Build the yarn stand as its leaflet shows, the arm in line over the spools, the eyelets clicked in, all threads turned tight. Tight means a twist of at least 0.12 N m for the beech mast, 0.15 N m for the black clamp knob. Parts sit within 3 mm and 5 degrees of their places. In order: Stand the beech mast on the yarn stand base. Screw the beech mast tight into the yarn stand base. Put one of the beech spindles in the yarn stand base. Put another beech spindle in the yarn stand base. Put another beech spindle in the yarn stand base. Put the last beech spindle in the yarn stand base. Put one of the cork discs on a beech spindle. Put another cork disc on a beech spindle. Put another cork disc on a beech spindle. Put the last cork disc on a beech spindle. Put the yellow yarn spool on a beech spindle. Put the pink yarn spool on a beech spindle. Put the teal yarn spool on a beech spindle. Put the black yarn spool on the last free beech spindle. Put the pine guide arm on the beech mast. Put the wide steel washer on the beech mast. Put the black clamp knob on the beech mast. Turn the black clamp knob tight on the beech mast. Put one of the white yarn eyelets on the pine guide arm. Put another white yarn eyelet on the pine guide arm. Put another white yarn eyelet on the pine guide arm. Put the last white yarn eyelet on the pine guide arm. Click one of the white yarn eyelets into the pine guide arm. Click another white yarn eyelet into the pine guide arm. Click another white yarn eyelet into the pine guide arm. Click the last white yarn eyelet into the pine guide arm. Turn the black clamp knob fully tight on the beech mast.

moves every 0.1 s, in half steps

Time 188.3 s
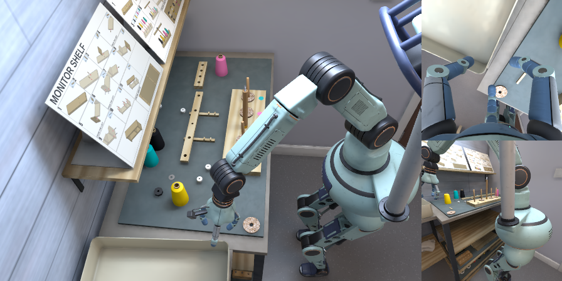C553 R488770364483597485516518597072t500456647i537522646m462522647e560661410

R581546539511502492500
R579548538512502488500
R578550540512504484500
R575554543513506482500
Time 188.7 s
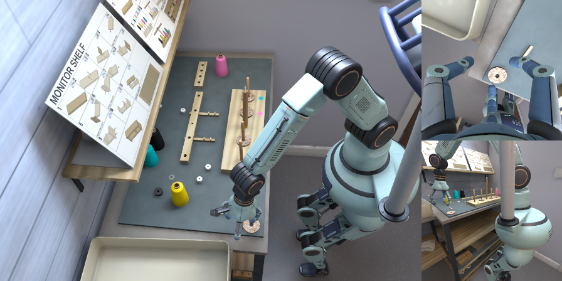C553 R506781373492599494520508598072t500456647i537522646m462522647e563658411

R560550536512506484500
R544544528509506486500
R523530518504504491500
R507514508
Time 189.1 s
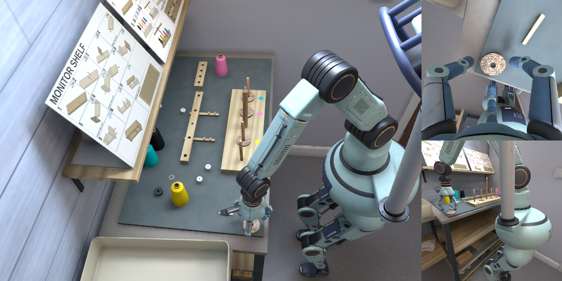C553 R514789379499600499523501597072t500456647i537522646m462522647e561659410

R502504501501500498500
hold
hold
hold
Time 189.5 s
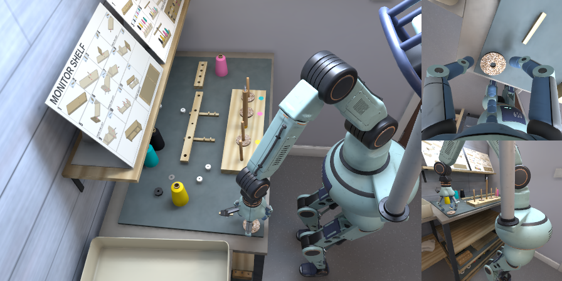C553 R514789379500600500523500597072t500456647i537522646m462522647e561660410

R501508503
R502518505
R501522503
R500522500
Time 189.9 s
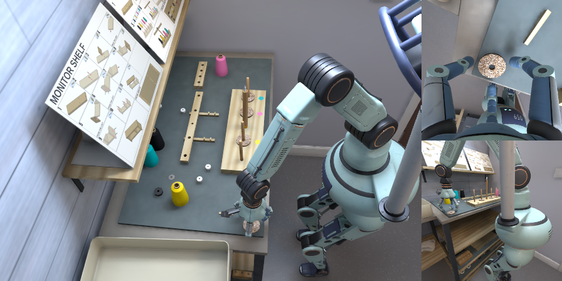C553 R515793379500600500523500597072t500456647i537522646m462522647e559661409

R500518500
R500514500
R500508500
hold
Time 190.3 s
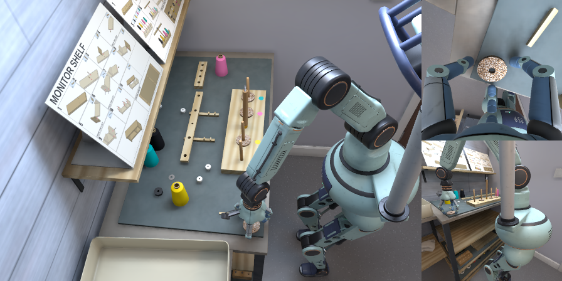C553 R515796379500600500523500597072t500456647i537522646m462522647e557663408

hold
Rt500512500i490494500m510494500
hold
Rt500513500i490494500m510494500
Rt500512500i490494500m510494500
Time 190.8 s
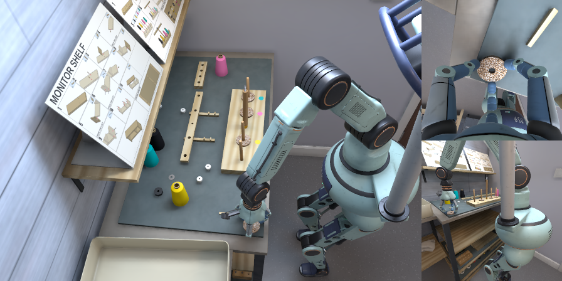C553 R515796379500600500523500597050t500468647i528517647m471517647e557663408

Rt500503500i495497500m506496500
Rt500506497i493496497m507495497
R500496500t500509497i491494497m510494497
R499480502i491494497m510494497
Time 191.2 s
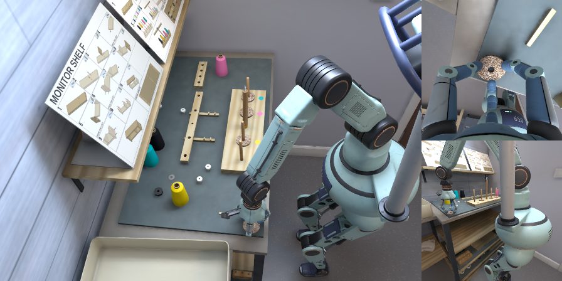C553 R515795379500600500523500597040t500472646i525514646m475514646e558662408

R502460519501502503500t500509498i490494497m510495497
R506444547502506505500t500509497i489493496m511494496
R508438571502508505500t500510496i488493495m512493495
R507438588502510505500t500511496i487492495m513492495
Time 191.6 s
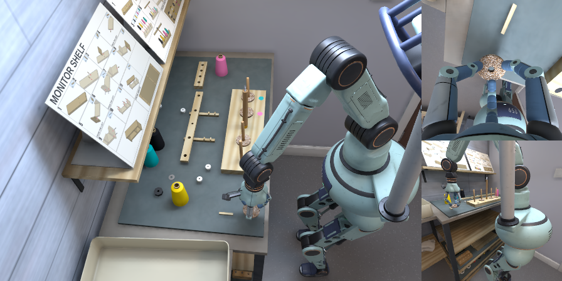C553 R515782391496600500528501596040t500473647i525515647m476514647e567655416

R505442591503510504500t500512496i486491494m514492494
R503442595502510501500t500513495i485491493m515491493
R503444595503510499500t500514495i483490493m516490493
R502446597504510497500t500515494i482489492m517490492
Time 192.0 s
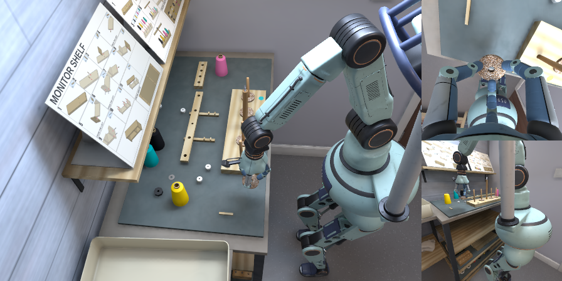C553 R516771409495600501534501594040t500473647i525515647m476515647e579647427

R501448596502510496500i481489491m518489491
R501446596500512496500t500516493m520488490
R502448597501512494500t500517493i479488490
R502450597500510496500t500518492i478487489m522487489
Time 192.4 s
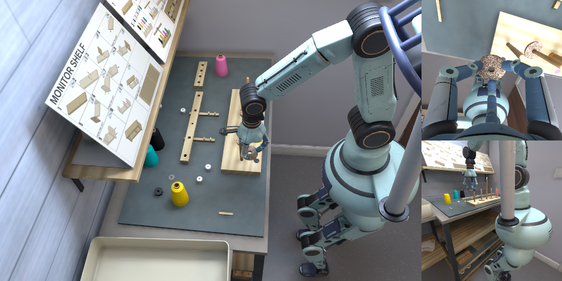C553 R516759430498600501542500591040t500473647i525515647m476515647e588645432

R501460580499510497500
R501476558499508497500
R501488536
R499498515
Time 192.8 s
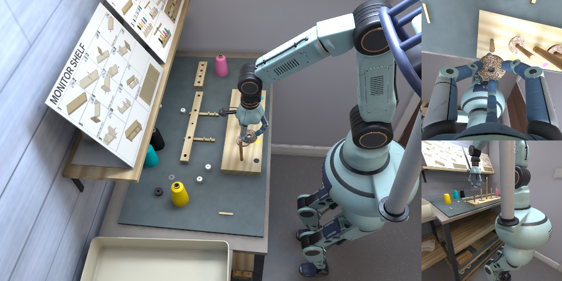C553 R517753444500600499547501588040t500473646i525515647m476515647e590644434

hold
hold
hold
hold
R485504499
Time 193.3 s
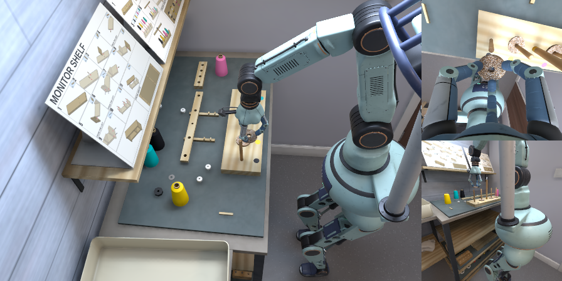C553 R517753444500600500547500588040t500473646i525515647m476515647e590644434

R471508500
R467512500
R470512499500502500500
R480512499
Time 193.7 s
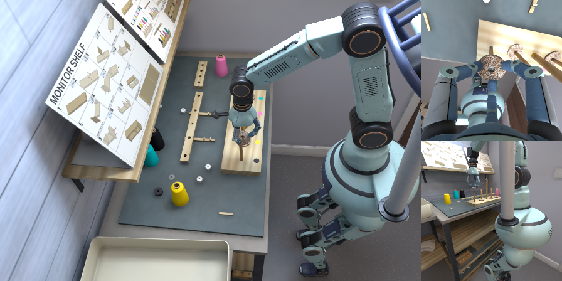C553 R511755444500600500547500588040t500473646i525515647m476515647e583646435

R491512500
R498514499
R500514500
R500516500
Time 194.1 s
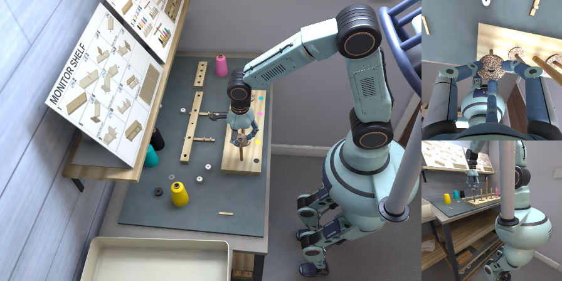C553 R509758444500600500548500588040t500473646i525515647m476515647e581647435

R502522501
R502542501
R502560501
R501572498
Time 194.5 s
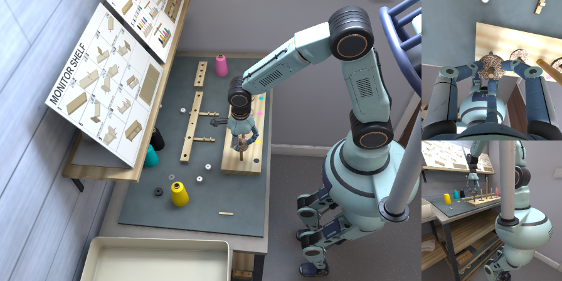C553 R509767444500600500548500588040t500473646i525515647m476515647e576649436

R501576498
R503572499
R502562501
R502542501
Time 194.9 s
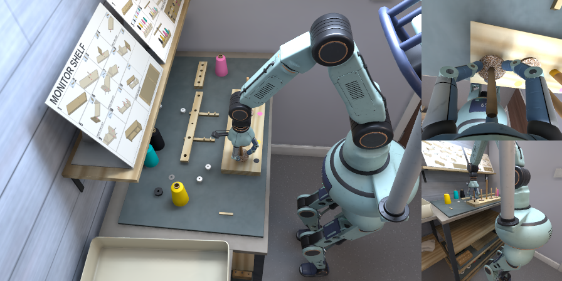C553 R510782444500600500548500588040t500473646i525515647m476515647e566654437

R500526500
hold
R500502500
hold
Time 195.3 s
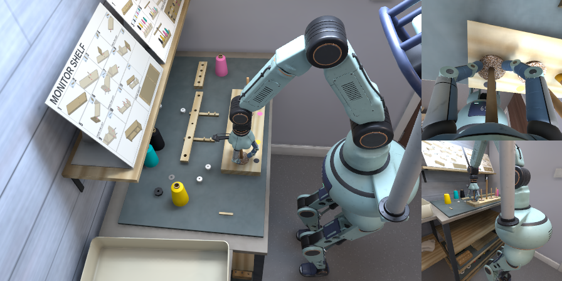C553 R510786444500600500548500588040t500473646i525515647m476515647e564655437

hold
R500500500t500515494i481488491m519488491
Rt500503497i493495496m507495496
R500498500t500489500i507504500m493504500
R500494500t500484500i513507500m487507500
R500478500t500483501i515509501m485509501
R500458500t500491500i509505500m490506500
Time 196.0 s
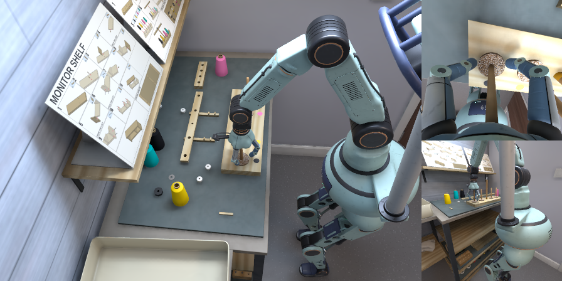C553 R510785444500600500548500588058t500462646i532518646m469518647e565654437

R500430500t500498500m497502500
R500412500
R502414501
R498430499
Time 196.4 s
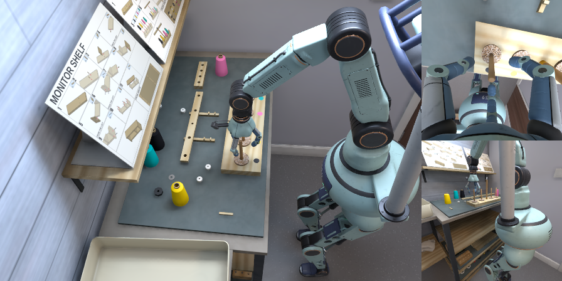C553 R510766444500600500548500588070t500457646i537522646m463522647e577648435

R489458490500498500500
R476484480501498503500
R452502461502498505500
R428510446502496505500
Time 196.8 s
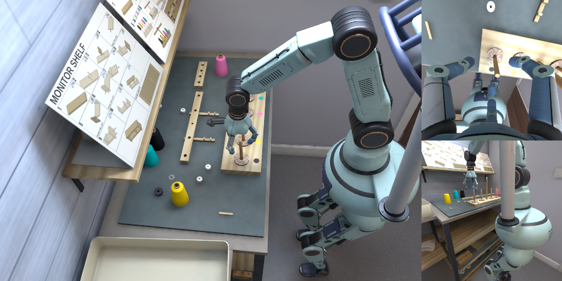C553 R506761441498600501547500588070t500457646i537522646m463522647e577648434

R416512440502496505500
R411512440503496508500
R411510441503496508500
R411508444504496506500
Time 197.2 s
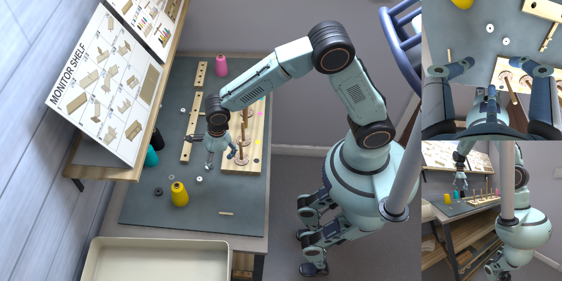C553 R485763426493600503544500590070t500457646i537522646m463522647e563655430

R410506443504496506500
R408506442505496509500
R410508443505496509500
R415510446502498510500
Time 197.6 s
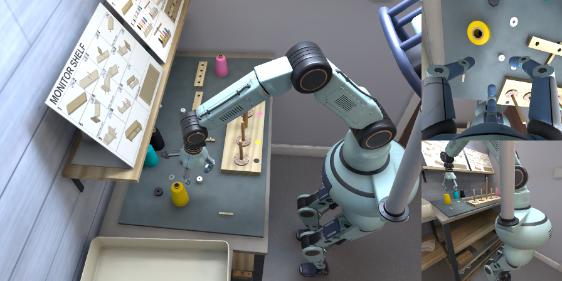C553 R465765413489599507541499591070t500457646i537522646m463522647e549666423

R432512456500498509500
R455510469501498507500
R477506487
hold
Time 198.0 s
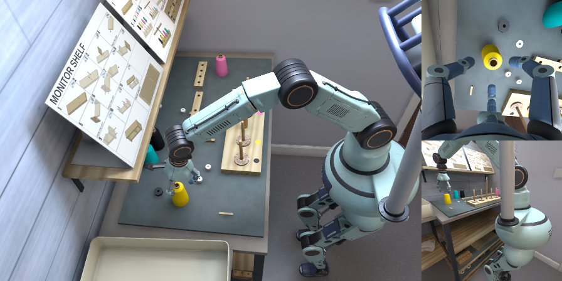C553 R454767406485599507540499592070t500457646i537522646m463522647e543673419

R500500500
hold
hold
hold
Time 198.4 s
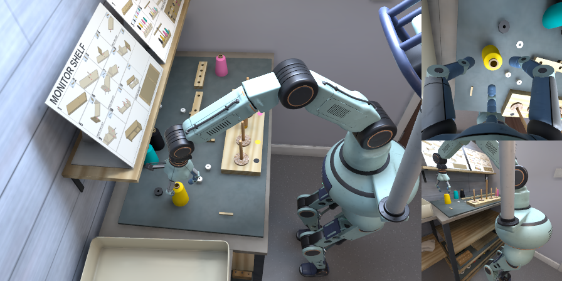C553 R454767406484598507540500592070t500457646i537522646m463522647e543673419

R498520504
R495540506
R490554506
R491554505
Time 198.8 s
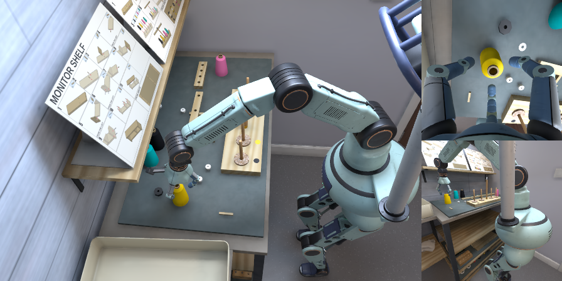C553 R453776407484598507540500592070t500457646i537522646m463522647e540676419

R494544504
R496526503
R497510501
R500504500
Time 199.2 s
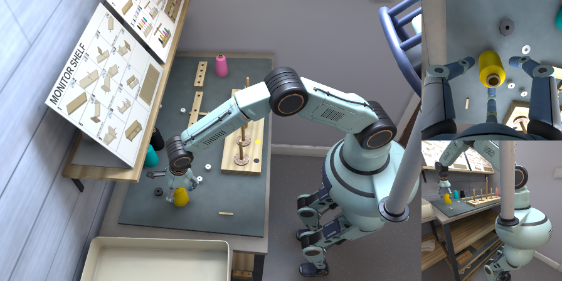C553 R452781407484598507540500592070t500457646i537522646m463522647e538679419

hold
hold
Rt500506500i495497500m505497500
Rt500512500i490494500m510494500
Rt500512500i490494500m511494500
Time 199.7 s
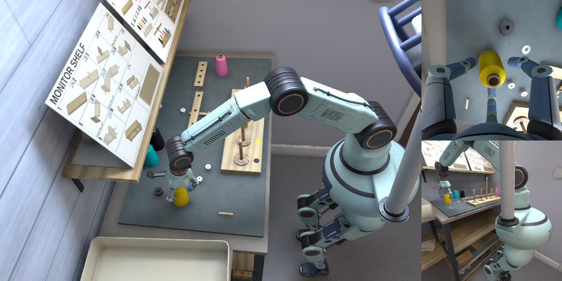C553 R452781407484598507540500592061t500462646i534519646m466519647e538679419

Rt500512500i490494500m511494500
Rt500512500i490494500m511494500
Rt500502500i495498500m501499499
Rt500505497i493496497m509494496
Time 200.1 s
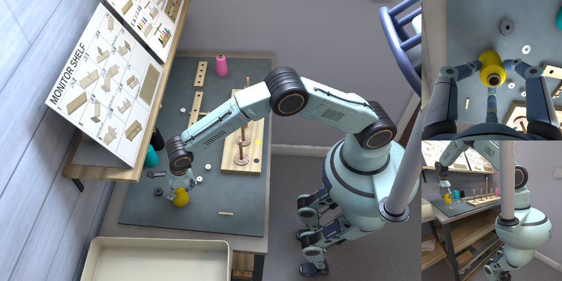C553 R452781407484598507540500592044t500471648i527515647m474516648e538679419

Rt500511495i485491493m517490492
R500498500t500515494i483490492m520488491
R500488500t500516494i481490491m521488490
R504476502
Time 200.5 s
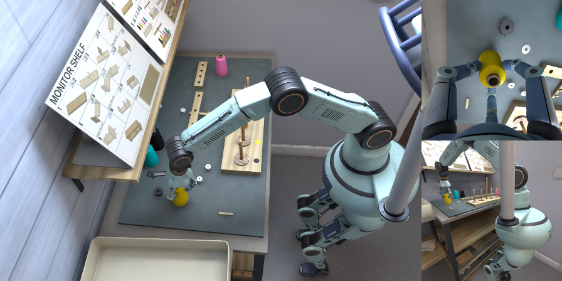C553 R452780407484598507540500592042t500471646i526514646m475515646e538679419

R514462513501500503500
R527450526m519488491
R544440539503500504500
R555436547503500504500
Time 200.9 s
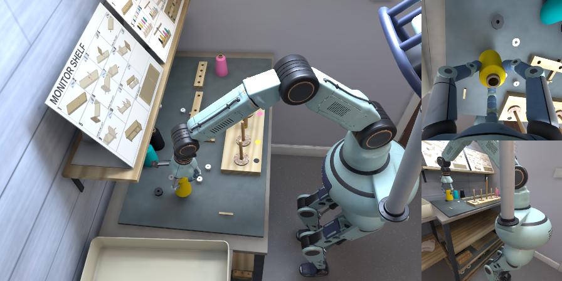C553 R457770413482598508540500592042t500471646i525514646m475515646e546669422

R563438554503500504500
R565444558504500502500
R567448559
R568452562
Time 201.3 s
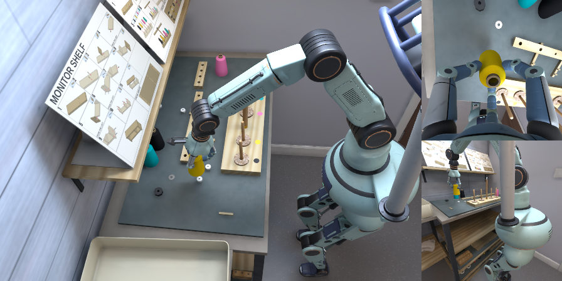C553 R471757425479597510540499592042t500471646i525514646m475515646e561656428

R570458562504500497500
R572462563
R572466563500502496500
R572468563500502496500
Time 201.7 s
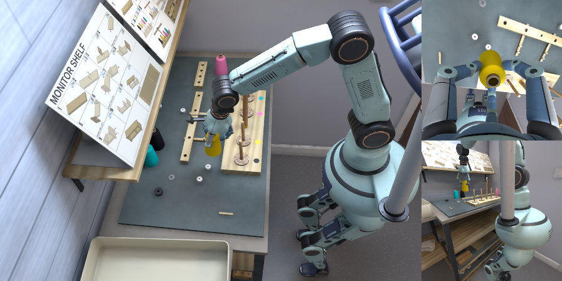C553 R485749438480597511540498592042t500471646i525514646m475515646e577648433

R572472563500500496500
R573474564500500496500
R575474565500500496500m519487491
R576474563498500495500
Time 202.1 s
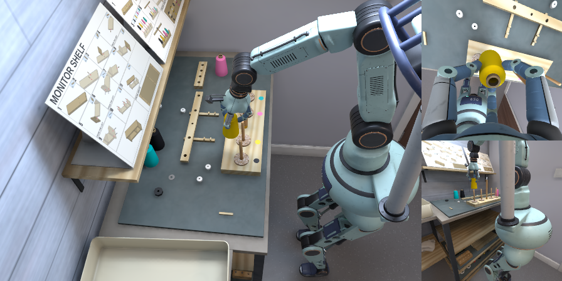C553 R504742454483598510540498592042t500471646i525514646m475515646e592644434

R574476562
R569480560497500496500
R553488546
R536498531498500499500
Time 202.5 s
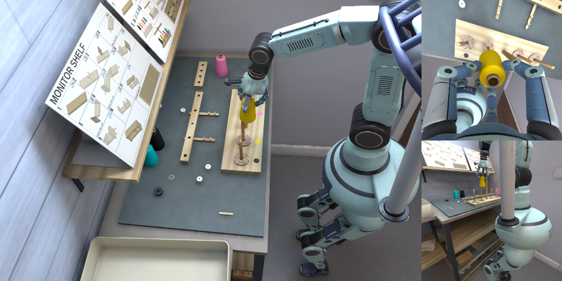C553 R518738466484598507540500592042t500471646i525514646m475514646e602642432

R517502515
hold
hold
hold
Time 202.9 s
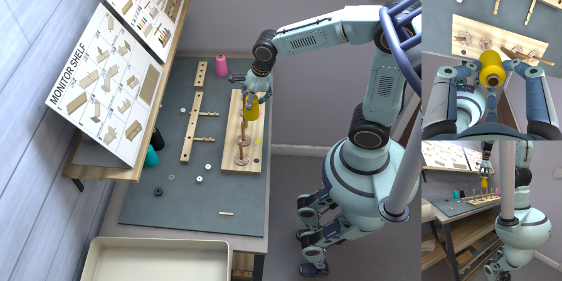C553 R521739468484599507540500592042t500471646i525514646m475514646e603642431

hold
R487504496
R470510492498500499500
R462514491
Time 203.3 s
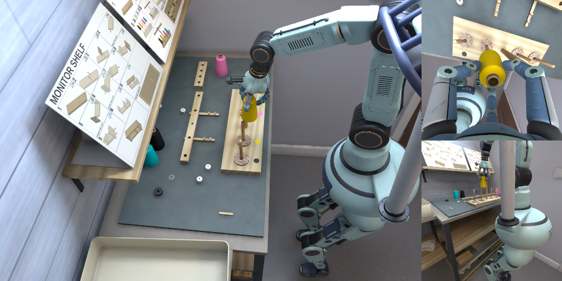C553 R518740467485599506540500592042t500471646i525514646m475514646e600642432

R465514490498498499500
R478514494
R490514497
R496514498
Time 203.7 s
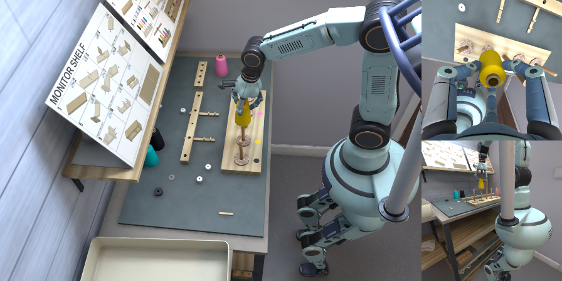C553 R512743466485599505539501592042t500471646i525514646m475514646e595643434

R500514500
R500516500
R500520500
R500538500
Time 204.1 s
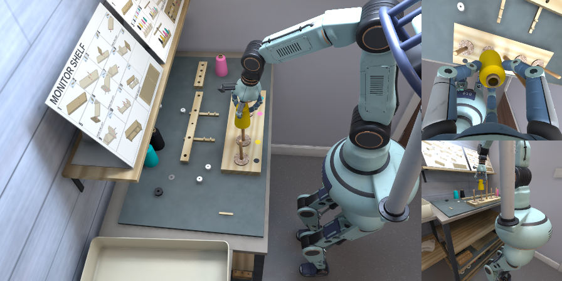C553 R512747466485599505539501592042t500471646i525514646m475514646e593643435

R503558499
R503570499
R503574499
R502570501
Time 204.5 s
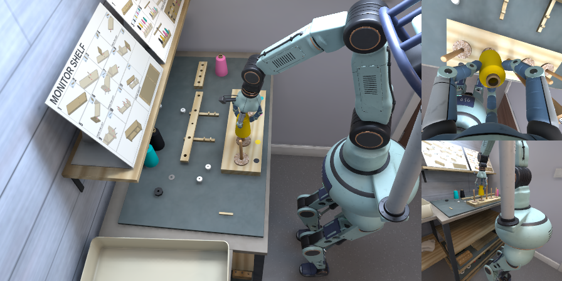C553 R513762465485599505539501592042t500471646i525514646m475514646e586645438

R502558501
R503542499t500516493i482491492m518486490
R503524499
R502510501
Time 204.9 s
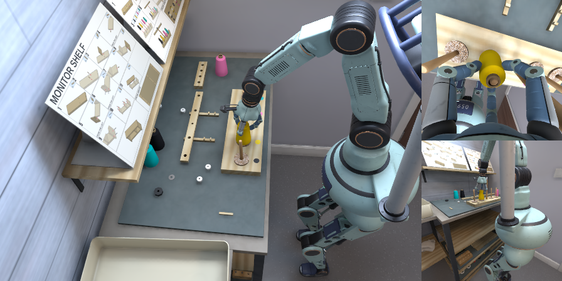C553 R513771466485599505539501592042t500471646i525514646m474514646e580647440

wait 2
R500500500t500512496i487493495m514490494
Rt500504499i495497499m505497499
R500498500t500499500i501500500m499500500
R500494500t500497500i503502500m497501500
R504478497t500495500i504503500m496502500
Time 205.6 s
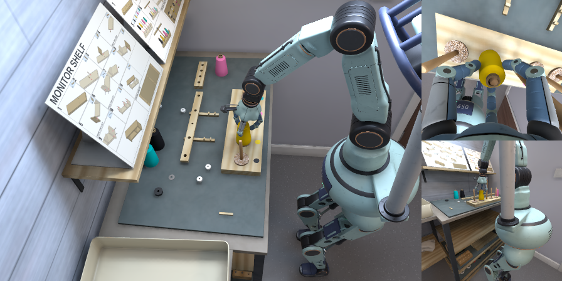C553 R513771466485599505539501592046t500469646i527515646m472515647e580647440

R508458497t500487500i511507500m489507500
R512432497t500489500m491506500
R512410499501502498500i507504500
R505402518502508496500t500498500
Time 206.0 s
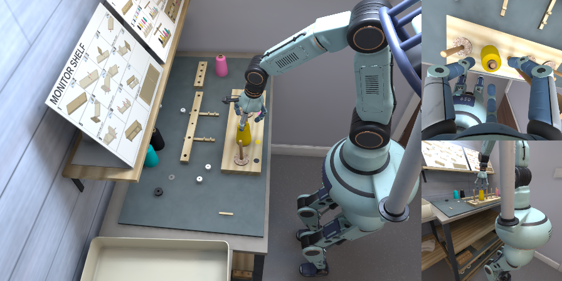C553 R515760465485599506539501592067t500458646i536520646m464520647e591644436

R495406542503514495500
R487424569505518494500
R480444588505522494500
R478464601504524495500
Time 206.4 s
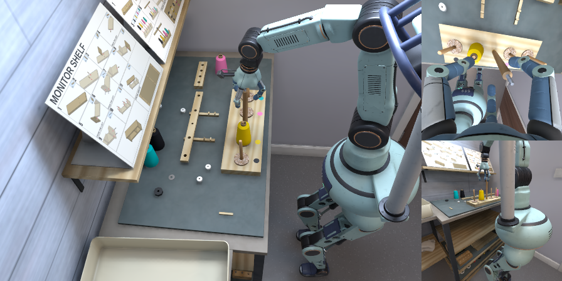C553 R514741476489599510549497587069t500457646i537521646m462521647e591644437

R478482605504524497500
R480498606504524500500
R482508607504522502500
R485516606501520503500
